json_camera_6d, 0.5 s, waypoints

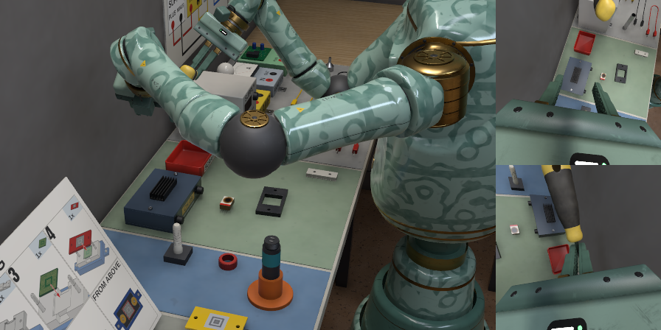R -117 -200 1575, -61 78 9, -79 -61 -4, 5. L -171 -100 1360, 2 36 93, 97 20 -9, 56. Base. Camera 900, 1 -85 -52
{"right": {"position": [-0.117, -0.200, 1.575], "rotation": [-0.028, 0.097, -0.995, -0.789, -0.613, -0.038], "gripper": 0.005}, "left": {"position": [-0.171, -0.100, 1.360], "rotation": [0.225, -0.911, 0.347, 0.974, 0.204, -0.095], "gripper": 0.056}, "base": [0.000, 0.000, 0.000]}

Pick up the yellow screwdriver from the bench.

{"right": {"position": [-0.116, -0.200, 1.575], "rotation": [-0.027, 0.096, -0.995, -0.789, -0.613, -0.038], "gripper": 0.000}, "left": {"position": [-0.154, -0.129, 1.383], "rotation": [-0.403, -0.895, 0.194, 0.915, -0.400, 0.056], "gripper": 0.056}, "base": [0.000, 0.000, 0.000]}
